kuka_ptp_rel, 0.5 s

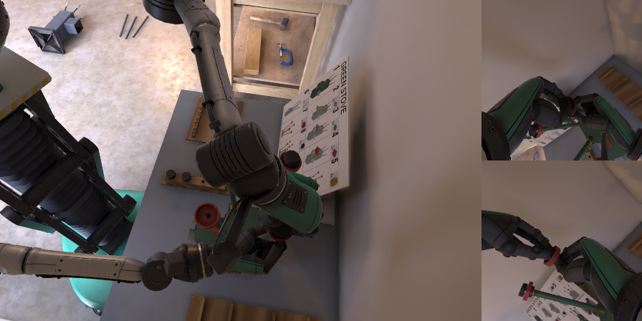R joints 36 -4 -39 47 133 -17 -15, 602 161 346, 12 99 5, 98 -10 -19, 0, tips 17 49 122, 25 54 126, 6 45 120, -10 43 56, -22 42 51. L joints 79 23 -80 69 49 -85 62, 609 144 398, -18 8 -98, -93 -34 14, 17, tips 25 -34 123, 20 -71 126, 4 -61 124, -10 -41 57, -22 -41 52. Torso joints 450. Base. Camera 633 -28 883, -26 42 -87, 84 55 2

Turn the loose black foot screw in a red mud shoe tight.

R: PTP_REL {A1 0.02, A2 -0.10, A3 0.10, A4 -0.13, A5 0.01, A6 -0.04, A7 -0.13}
L: PTP_REL {A1 -0.05, A2 -0.10, A3 -0.01, A4 -0.34, A5 -0.02, A6 0.20, A7 -0.16}
L: GRIP(3.8)
L: SET_thumb({thumb_x 9.9, thumb_y 32.4, thumb_z 17.1})
L: SET_index({index_x 1.5, index_y -30.0, index_z 12.0})
L: SET_middle({middle_x -0.7, middle_y -14.1, middle_z 8.2})
